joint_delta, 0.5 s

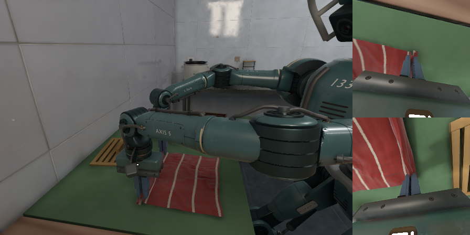R joints 94 15 -104 60 -80 81 -38, 581 -97 25, 0 0 -100, 99 -15 0, 3. L joints 92 14 -100 50 97 -83 -63, 610 126 26, 0 1 -100, 99 -16 0, 7. Torso joints 286. Base. Camera 489 530 398, 6 -93 -35, -100 -6 -2

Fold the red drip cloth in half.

R498501500503498498502527 L498501500503499502502524 B500500500
